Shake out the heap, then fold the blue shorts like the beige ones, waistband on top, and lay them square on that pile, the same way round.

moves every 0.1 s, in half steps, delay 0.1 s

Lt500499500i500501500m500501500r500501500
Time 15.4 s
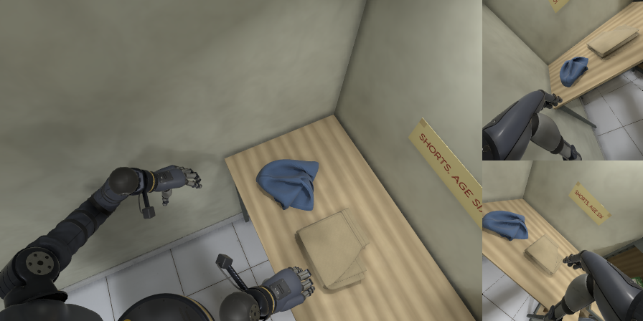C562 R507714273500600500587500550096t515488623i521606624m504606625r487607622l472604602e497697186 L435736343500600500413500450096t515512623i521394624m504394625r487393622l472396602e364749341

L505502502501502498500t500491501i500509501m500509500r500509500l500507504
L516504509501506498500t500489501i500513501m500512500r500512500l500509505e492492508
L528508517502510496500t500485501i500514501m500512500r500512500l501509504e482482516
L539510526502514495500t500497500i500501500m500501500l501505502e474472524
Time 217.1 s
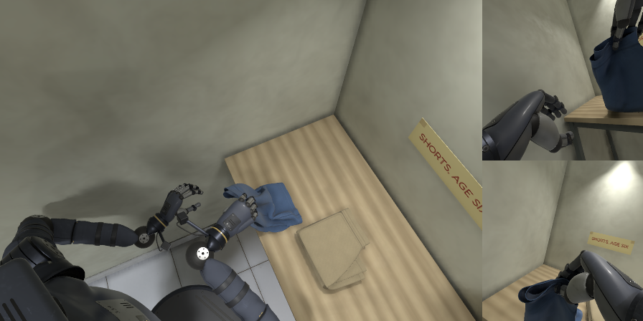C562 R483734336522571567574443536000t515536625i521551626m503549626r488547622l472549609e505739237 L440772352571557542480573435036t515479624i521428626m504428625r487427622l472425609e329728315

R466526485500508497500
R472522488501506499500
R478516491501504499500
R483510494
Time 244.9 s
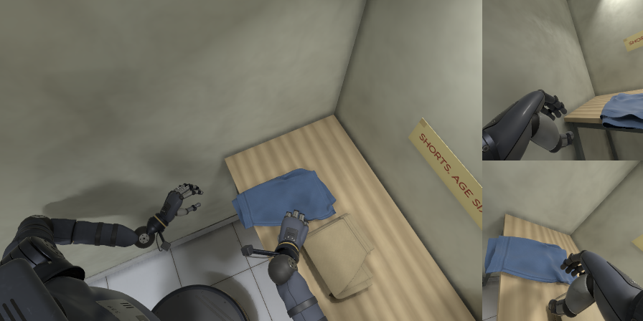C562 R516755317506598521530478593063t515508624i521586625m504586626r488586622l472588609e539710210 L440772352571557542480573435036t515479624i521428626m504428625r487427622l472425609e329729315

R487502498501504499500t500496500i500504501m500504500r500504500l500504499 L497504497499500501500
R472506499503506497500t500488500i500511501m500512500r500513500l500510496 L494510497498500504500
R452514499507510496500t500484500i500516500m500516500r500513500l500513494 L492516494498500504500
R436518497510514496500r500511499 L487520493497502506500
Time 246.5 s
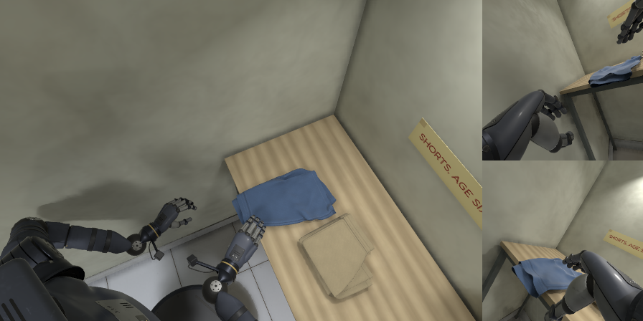C562 R482767320523578558551439561096t515491624i521603625m504602626r488603622l473601604e511740214 L429792345559573533463562431036t515479624i521428626m504428625r487427622l472425609e325727313

R480518505527502502500 L483530488494502508500
R481518507527504502500 L485528490496502507500
R484518507528504501500 L485530490497502508500
R486520508528502501500 L483530488497502508500
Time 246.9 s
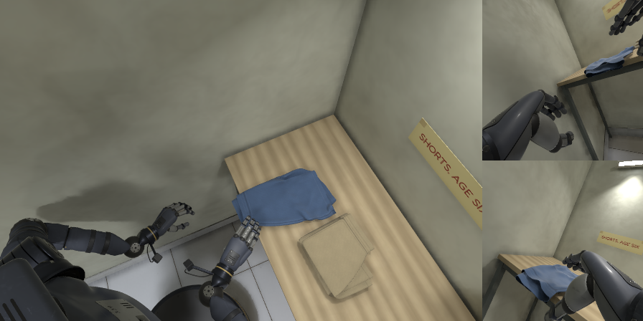C562 R478770322523565573552429547096t515491624i521603625m504602626r488603622l473601604e506744214 L425799343555578530458557430036t515479624i521428626m504428625r487427622l472425609e325727312

R487522510527502499500 L485530487496502510500
R488526514526504498500 L486530488496502510500
R488534517520504492500 L485530490497502508500
R491542520515506483500 L482530490497504508500
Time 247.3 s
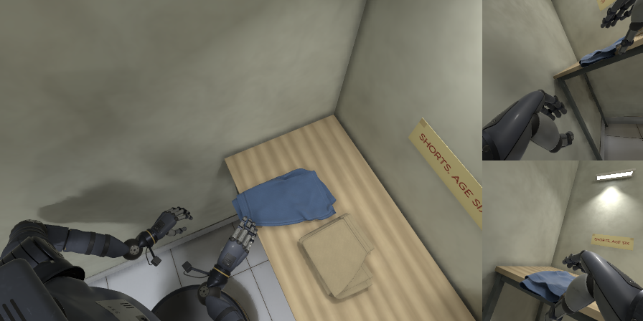C562 R475775325526549583552420531096t515491624i521603625m504602626r488603622l473601604e499747217 L422806340550582527453552429036t515479624i521428626m504428625r487427622l472425609e325727311

R494546522512508478500 L483530488496504510500
R498544524512508478500 L485528490496502510500
R505528528509508480500 L485530490497502508500e504502502
R516514532507508485500 L485530490497502508500e506502503
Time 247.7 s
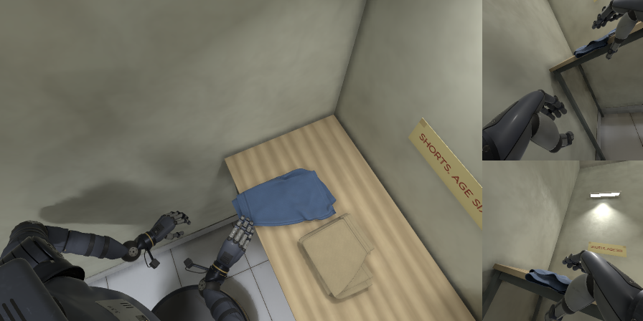C562 R475784330537536586540411520096t515491624i521603625m504602626r488603622l473601604e489749226 L418812337545586523448547428036t515479624i521428626m504428625r487427622l472425609e325728311

R530504537504510490500 L486526491497502508500
R540502539500510494500 L488524490496502507500
R537500533500506497500 L490516493497502506500
R531498523500504497500 L493510496
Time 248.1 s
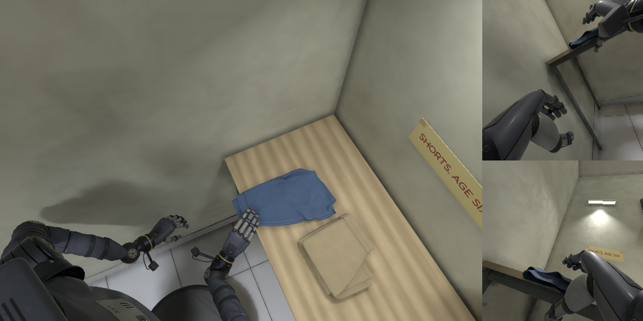C562 R482784337545531584535408515096t515491624i521603625m504602626r488603622l473601604e484748235 L415818335541589520445542428036t515479624i521428626m504428625r487427622l472425609e326728311

R517498512 L497506497
hold
hold
hold
R499498499501500501500t500505500i500495500m500497499r500496500l500496502
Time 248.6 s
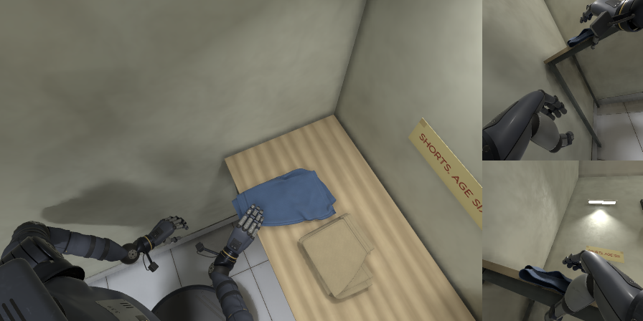C562 R485784340546530584534407515096t515491624i521603625m504602626r488603622l473601604e484747238 L414819335540589520444541428036t515479624i521428626m504428625r487427622l472425609e326729310

R497496500t500506500i500494500m500496499
R496490498t500506500i500495500m500496500r500496500l500495502
R497482497t500505500i500495500m500494500r500496500l500496502
R499478499t500506500i500495500m500494500r500495500l500495502
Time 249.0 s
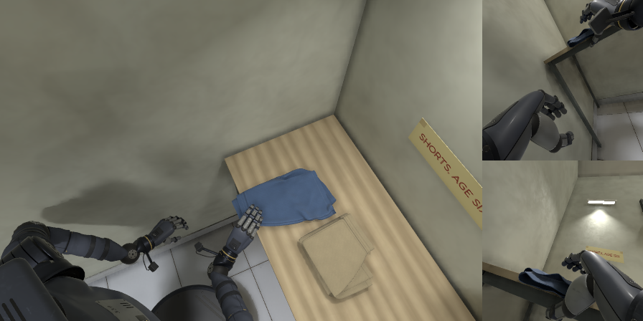C562 R484783340546530584535407514085t515497624i521596625m504598625r488599622l473594607e484747238 L414819335540589520444541428036t515479624i521428626m504428625r487427622l472425609e326729310

R500478500t500506500i500495500m500495500l499495502
R500478500t500506500i500495500m500495500r500495500
R500478500t500506500i500495500m500495500r500495500l500495501
R500480500t500506500i500495500m500495500r500495500
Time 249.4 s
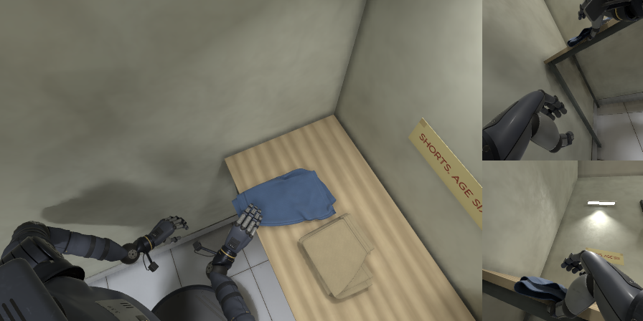C562 R484778339546530584535407514072t515504624i521590625m504591625r488593622l472589609e487747235 L414819335540589520444541428036t515479624i521428626m504428625r487427622l472425609e326729310

R499482499t500505500i500495500m500495500r500495500l500497500
R499484499t500505500i500495500m500495500r500495500l500497499
R500488500t500505500i500495500m500495500r500495500
R501492501t500505500i500495500m500495500r500495500l500497500
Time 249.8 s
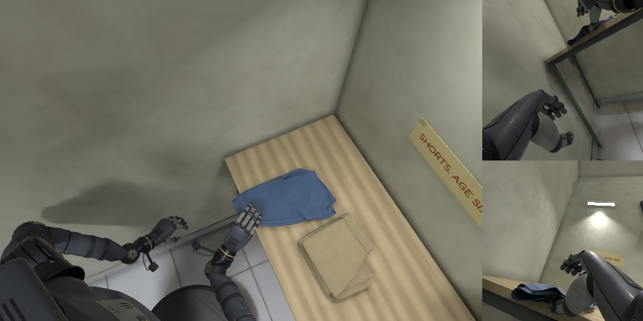C562 R483774339546530584535407514059t515510624i521584625m504585625r488587622l473584609e489747234 L414819335540589520444541428036t515479624i521428626m504428625r487427622l472425609e326729310

R503494500t500504500i500495500m500495500r500495500l500495500
R503496500t500504500i500495500m500495500r500495500l500494500
R506500500t500504500i500495500m500495500r500495500
R507502502t500504500i500495500m500495500r500495500l500495500
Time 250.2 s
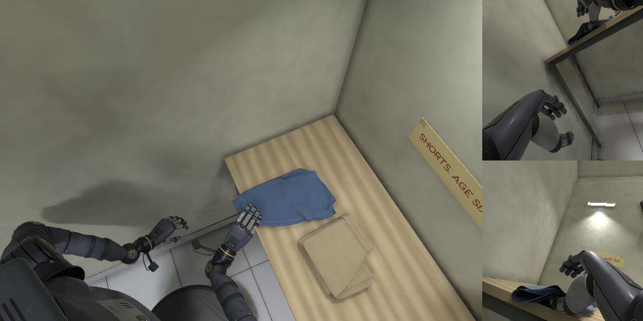C562 R484773340546530584535407514049t515515624i521578625m504579625r488581622l473578609e490747234 L414819335540589520444541428036t515479624i521428626m504428625r487427622l472425609e326729310

R506504503t500504500i500495500m500495500r500495500l500495500
R506504503t500504500i500495500m500495500r500495500l500495500
R504504502t500504500i500495500m500495500r500495500l500495500
R504506502t500504500i500495500m500495500r500495500l500495500
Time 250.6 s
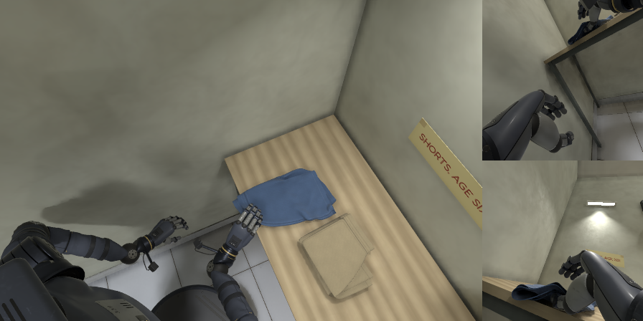C562 R485774340546530584535407514038t515519624i521572625m504573625r488575622l473572609e490747234 L414819335540589520444541428036t515479624i521428626m504428625r487427622l472425609e326729310

R501506501t500504500i500495500m500495500r500495500l500495500
R500506500t500504500i500495500m500495500r500495500l500495500
R499506499t500504500i500495500m500495500r500495500l500495500
R499506499t500504500i500495500m500495500r500495500l500495500
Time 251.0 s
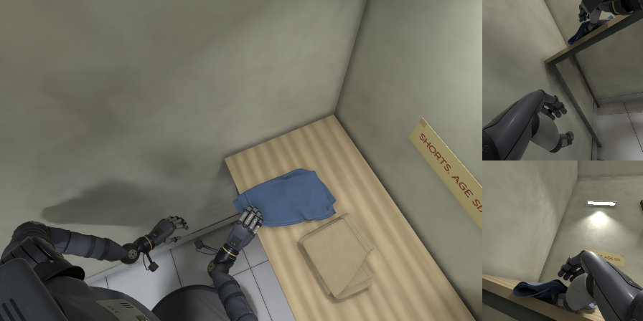C562 R486775340546530584535407514028t515523624i521566625m504567625r488568622l473566609e489747235 L414819335540589520444541428036t515479624i521428626m504428625r487427622l472425609e326729310

R499506499t500505500i500495500m500495500r500495500l500495500
R499506499t500505500i500495500m500495500r500495500l500495500
R496506498t499505500i500495500m500495500r500495500l500495500
R496506498t499505500i500495500m500495500r500495500l500495500
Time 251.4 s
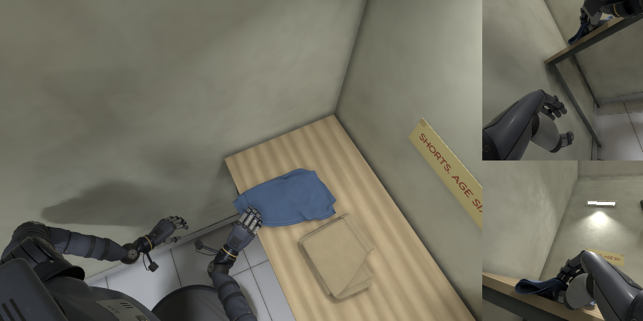C562 R485776340546530584535407514017t516528624i521560625m504561625r488562622l473560609e489747235 L414819335540589520444541428036t515479624i521428626m504428625r487427622l472425609e326729310

R497506500t499505500i500495500m500495500r500495500l500495500
R499506499t500505500i500494500m500495500r500495500l500495500
R499506499t500505500i500494500m500495500r500495500l500495500
R499506499t500506500i500494499m500495500r500495500l500495500
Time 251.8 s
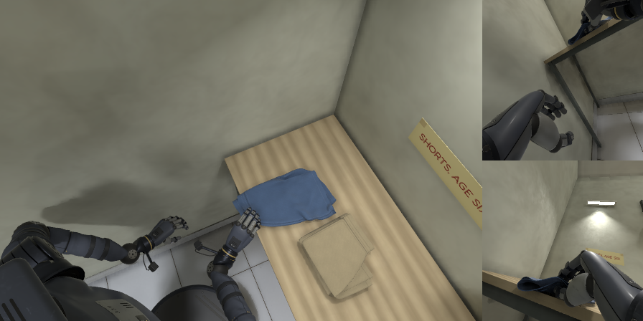C562 R485778340546530584535407514006t515533625i521554626m504555625r488556622l472554609e487747235 L414819335540589520444541428036t515479624i521428626m504428625r487427622l472425609e326729310

R499504499t500507500i500493499m500495500r500495500l500496500
Rt500508499m500494499r500494500
R500502500t501510497i500494498m500497498r500494500
Rt502525491i499486495m501492496
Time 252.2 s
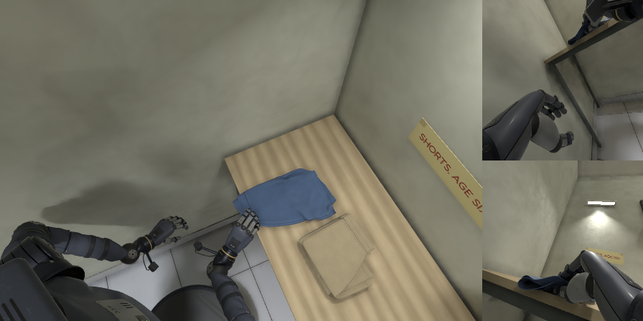C562 R484779340546530584535407514003t515533626i521551626m504551626r488550622l472549609e487747235 L414819335540589520444541428036t515479624i521428626m504428625r487427622l472425609e326729310

Rt504538483i498480491m501490494
Rt505541480i497478490m501488494
hold
hold
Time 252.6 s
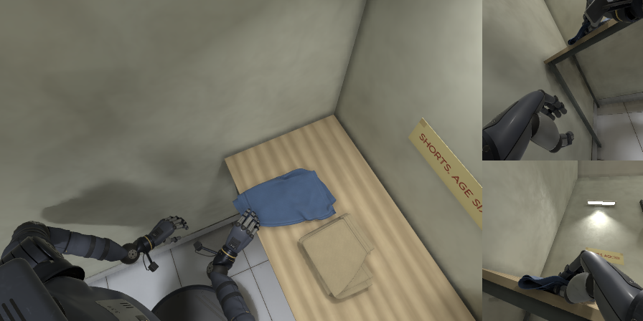C562 R484779340546530584535407514001t515535626i521551626m502551626r488547622l472549609e487747236 L414819335540589520444541428036t515479624i521428626m504428625r487427622l472425609e326729310

Rt505540480
hold
R499494499499500501500e507498502
R494488497498500504500e511498495
R490480496497500508500e513502488
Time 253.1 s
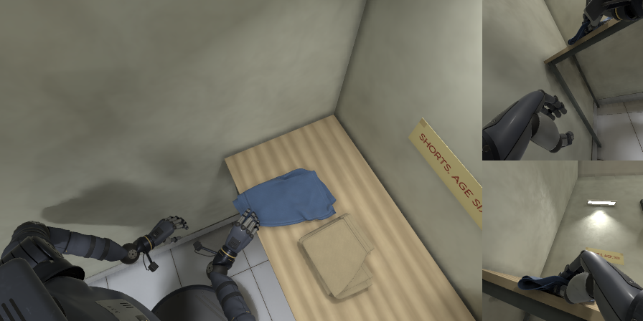C562 R484778339546531584536408514001t515535625i521551626m501550626r488547622l472549609e487747236 L414819335540589520444541428036t515479624i521428626m504428625r487427622l472425609e326729310

R483474494495500513500
R480464491494500514500
R479458490494500514500
R478456491494500514500
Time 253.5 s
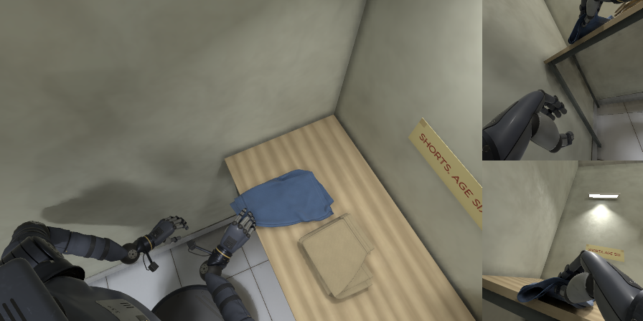C562 R481772338543538582544412518001t515535625i521551626m501550626r488547622l472549609e490748232 L414819335540589520444541428036t515479624i521428626m504428625r487427622l472425609e326729310

R476456490494500514500
R476454490495500515500
R478456491495500513500
R478456491495500513500
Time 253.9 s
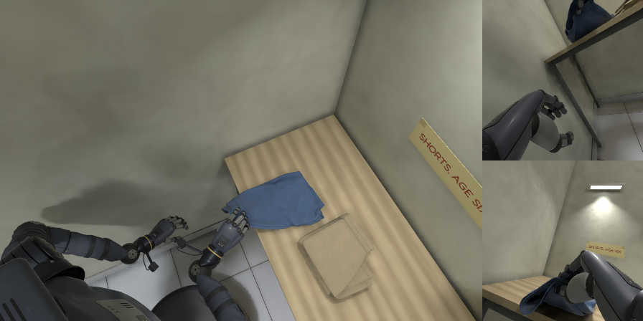C562 R475763336538546580553418522001t515535625i521551626m501550626r488547622l472549609e491748228 L414819335540589520444541428036t515479624i521428626m504428625r487427622l472425609e326729310

R478456491495500513500e496500498
R478456491495500513500e496500501
R478454491495500513500
R478454491495500513500
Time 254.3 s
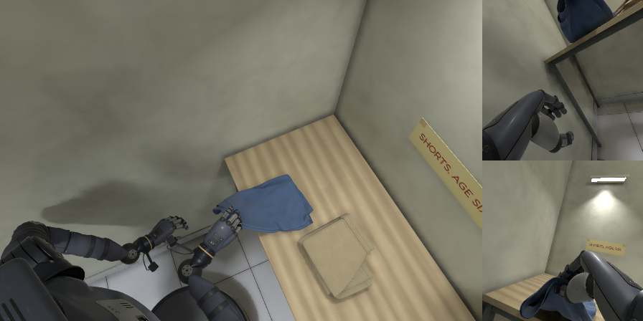C562 R470754334533552578560424525001t515535625i521551626m501550626r488547622l472549609e490749226 L414819335540589520444541428036t515479624i521428626m504428625r487427622l472425609e326729310

R478456491494500514500
R479460492494500514500
R482462493495500513500
R486470494497500511500
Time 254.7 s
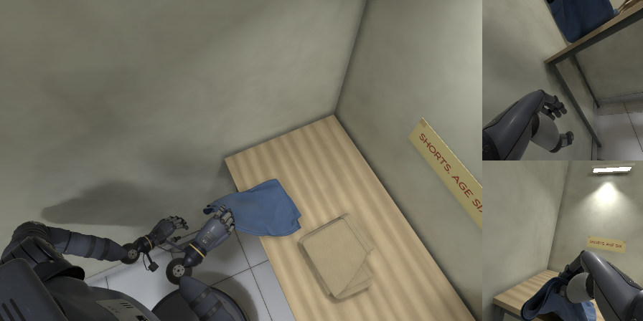C562 R466745332528559576568432528001t515535625i521550626m501550626r488547622l472549609e486750227 L414819335540589520444541428036t515479624i521428626m504428625r487427622l472425609e326729310

R487480495498500507500
R494488497498500504500
hold
hold
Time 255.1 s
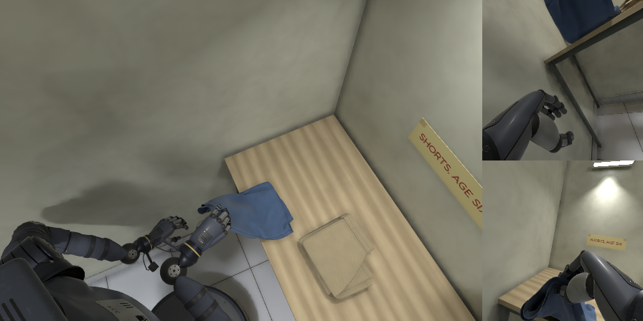C562 R464741331524561575571436529000t515535625i521550626m501550626r488547622l472549609e484750227 L414819335540589520444541428036t515479624i521428626m504428625r487427622l472425609e326729310

hold
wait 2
R494500497499502501500
R490500496497502506500e494500506
R492498497496500510500
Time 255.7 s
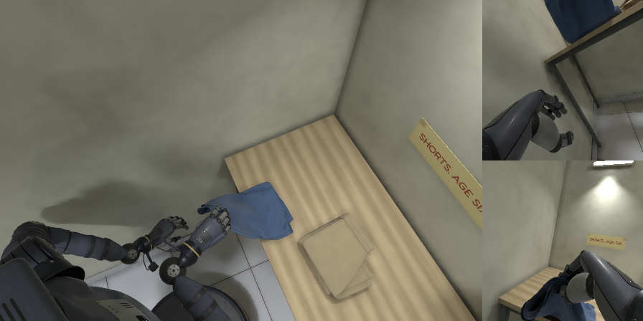C562 R463741331525562574572437529000t515535625i521550626m501550626r488547622l472549609e483750227 L414819335540589520444541428036t515479624i521428626m504428625r487427622l472425609e326729310

R500496500495500513500
R513498505493500515500
R528498509492500518500
R542500515493500518500
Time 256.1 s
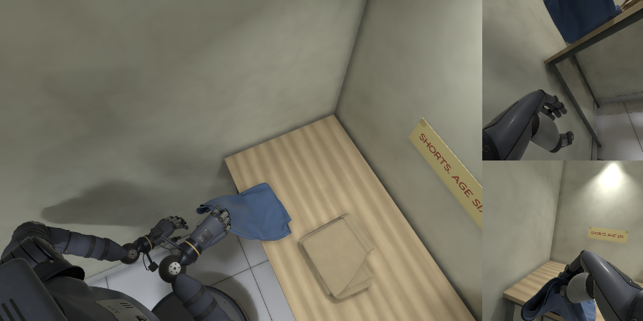C562 R464741331518567572578446532000t515535625i521550626m502550625r488546622l472549609e482750228 L414819335540589520444541428036t515479624i521428626m504428625r487427622l472425609e326729310

R549500520493500518500
R553500521492500518500
R553500521492500518500e528490509
R549500520494500517500e527490511
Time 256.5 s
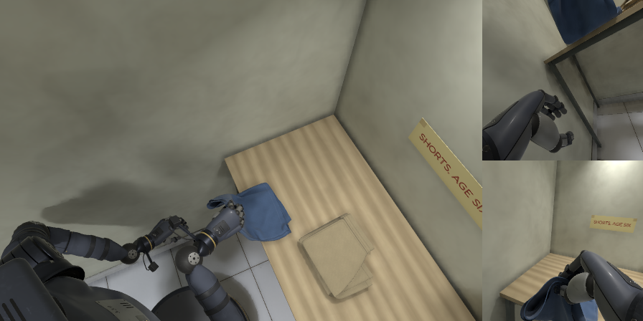C562 R474742335508573568585459534000t515535625i521550626m502549625r488546622l472549609e486749229 L414819335540589520444541428036t515479624i521428626m504428625r487427622l472425609e326729310

R545500515494500517500e521492510
R542502515492500518500e518492510
R541504517492500518500e518492510
R541506517492500518500m503491495e515492510
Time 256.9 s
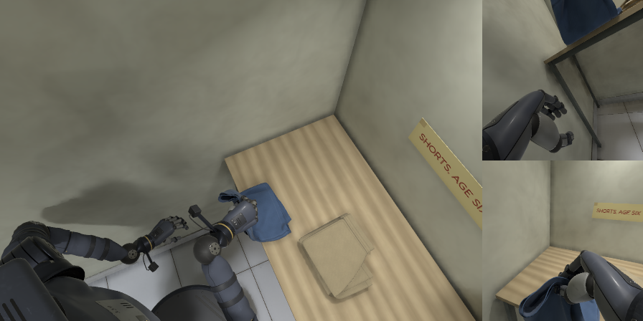C562 R483742339498577564589472536000t515535625i521550626m502549625r488546622l472549609e491747231 L414819335540589520444541428036t515479624i521428626m504428625r487427622l472425609e326729310

R541508514492500518500e518490510
R538510514492500518500e532484511
R538512514492500518500e545478512
R535512514492500518500e549474511
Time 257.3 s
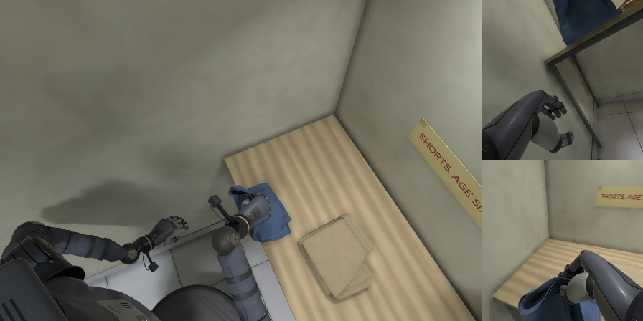C562 R491744342487579560592487537000t515535625i521550626m503549625r488546622l472549609e495745234 L414819335540589520444541428036t515479624i521428626m504428625r487427622l472425609e326729310

R534512512492502518500e545474510
R529514511493502518500e532480508
R529518511493500518500 L500500500
R527520511493500518500
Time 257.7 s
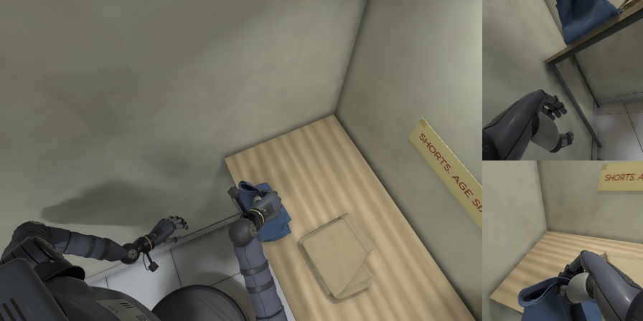C562 R497748345477580555593502537000t515535625i521550626m503549625r488546622l472549609e504740236 L414819335540589520444541428036t515479624i521428626m504428625r487427622l472425609e326729310

R528522509493500518500
R527524511492500518500
R525526509493500518500
R522526509492500518500
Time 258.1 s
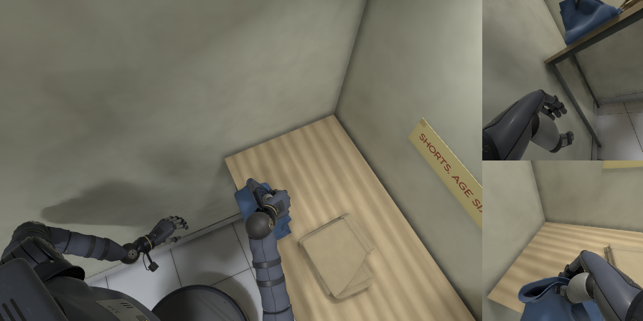C562 R503753347466579551592517536000t514535625i521550626m503549625r488546622l472549609e506738237 L414819335540589520444541428036t515479624i521428626m504428625r487427622l472425609e326729310

R522528509493500518500
R524532508493500518500
R524536508493500518500
R521538508492500518500
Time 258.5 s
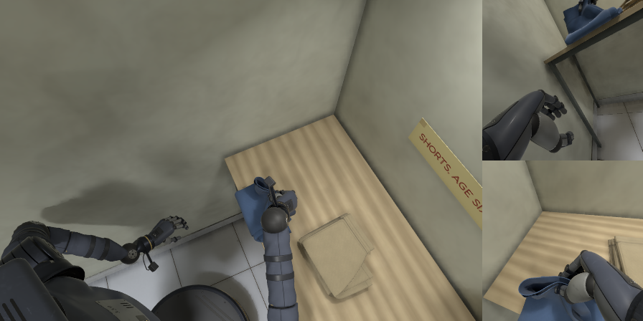C562 R507759348455576546588531535000t514535625i521550626m503549625r488546622l472549609e507737239 L414819335540589520444541428036t515479624i521428626m504428625r487427622l472425609e326729310

R517540506494500517500
R513538505495500515500
R508534503494500514500
R504526502494500511500
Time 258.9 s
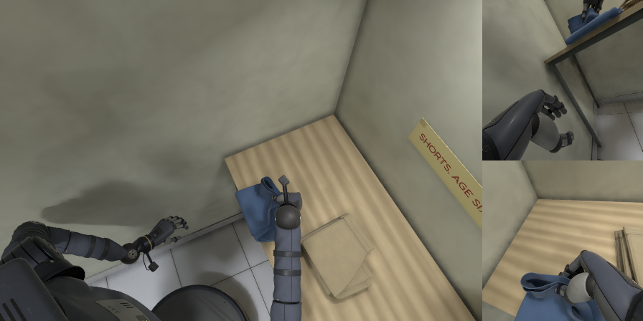C562 R510768350445572543584543534000t514535625i521550626m503549625r488546622l472549609e507736241 L414819335540589520444541428036t515479624i521428626m504428625r487427622l472425609e326729310

R503520500497500508500
hold
hold
hold
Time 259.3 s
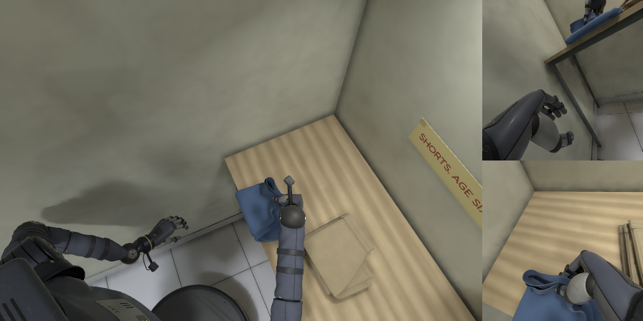C562 R511771350442570541581548533000t514535625i521550626m503549625r488546622l472549609e506736242 L414819335540589520444541428036t515479624i521428626m504428625r487427622l472425609e326729310

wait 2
R506502503499500501500
R511504506498500504500
R515504507498500504500
R515504507498500504500
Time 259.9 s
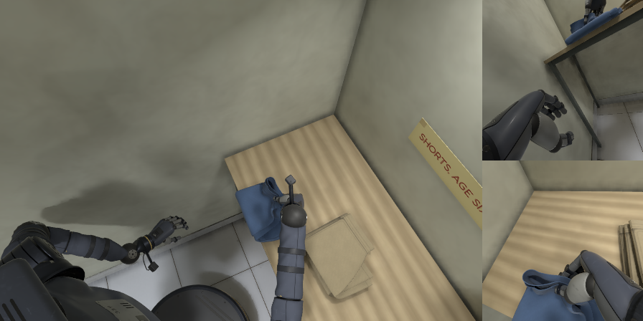C562 R512771350441569541581550532000t514535625i521550626m503549625r488546622l472549609e507735243 L414819335540589520444541428036t515479624i521428626m504428625r487427622l472425609e326729310

hold
hold
hold
hold
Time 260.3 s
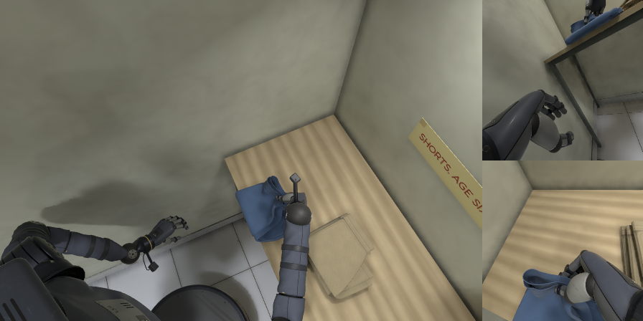C562 R513772351439569540580551532000t514535625i521550626m503549625r488546622l472549609e507734244 L414819335540589520444541428036t515479624i521428626m504428625r487427622l472425609e326729310

Rt506539481i498480490r500501500
Rt504525489i499492496m501501498r499508501l497508502
Rt502498498i500514501m500518501r498525502l497523502
Rt501477500i500530500m501527501r498534500l500531501
Rt501470500m500530500r500527499l501525499
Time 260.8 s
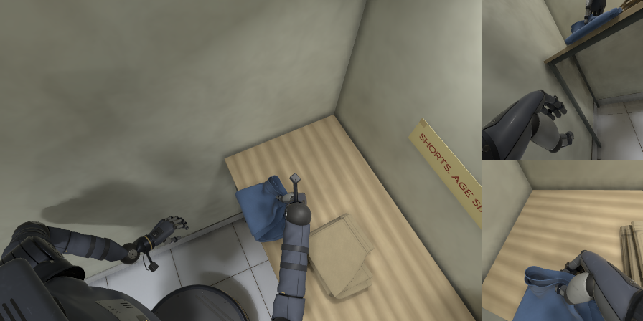C562 R513772351439569540580551532006t515537624i521557626m504559625r486561624l469563612e507734244 L414819335540589520444541428036t515479624i521428626m504428625r487427622l472425609e326729310

Rt500475500i500520498r502514498
Rt500490499i500509499m500509499r502506499l502508498
Rt500499500i500503500
hold
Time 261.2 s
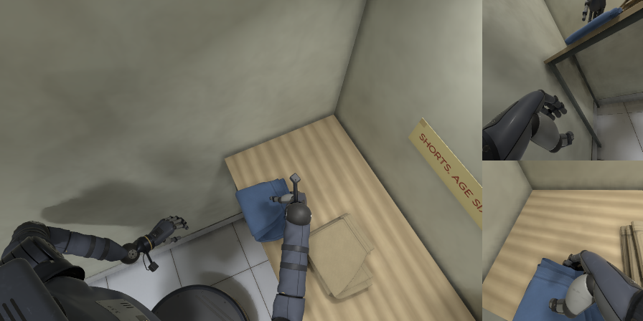C562 R513772351439569540580551532058t515510624i521583625m504584625r488582622l472584610e507734244 L414819335540589520444541428036t515479624i521428626m504428625r487427622l472425609e326729310

hold
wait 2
R501500501
R507498502
R514494503e511490503
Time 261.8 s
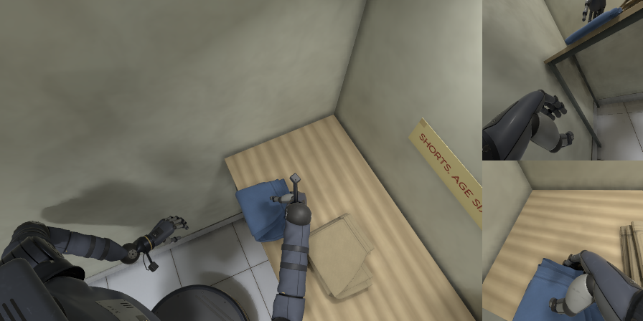C562 R514772351440569540580551532058t515511625i521583626m504584625r488583622l473586609e507734244 L414819335540589520444541428036t515479624i521428626m504428625r487427622l472425609e326729310

R527492505
R535488508501500499500
R539484507502500496500
R542476504503500492500
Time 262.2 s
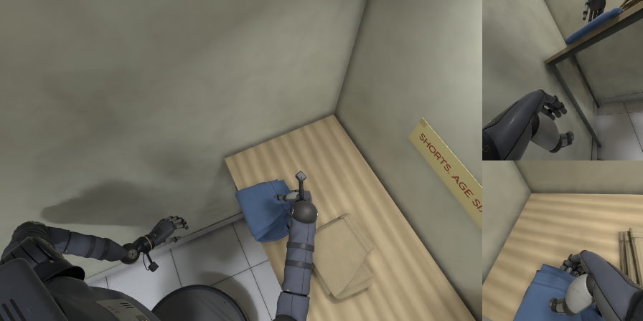C562 R519770353440569541580551532057t515511625i521583626m504584625r488583622l473586609e510732246 L414819335540589520444541428036t515479624i521428626m504428625r487427622l472425609e326729310

R540468498505500487500
R536460494507500485500
R520462489506500483500
R509466486506498483500
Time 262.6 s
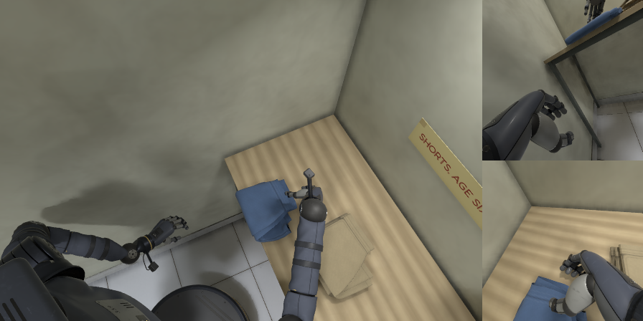C562 R527764353446572543584543534057t515511625i521583626m504584625r488583622l473586609e513729245 L414819335540589520444541428036t515479624i521428626m504428625r487427622l472425609e326729310

R499470484508496482500
R495470483509496483500
R491472481507496485500
R489476483507496485500
